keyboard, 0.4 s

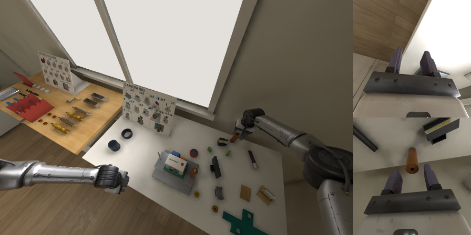R 398 654 372, 0 100 0, -91 0 41, 52. L -276 691 92, 0 100 0, 17 0 99, 44. Base. Camera 780, 0 80 60, 100 0 0

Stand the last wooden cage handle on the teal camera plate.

R> d1 f37
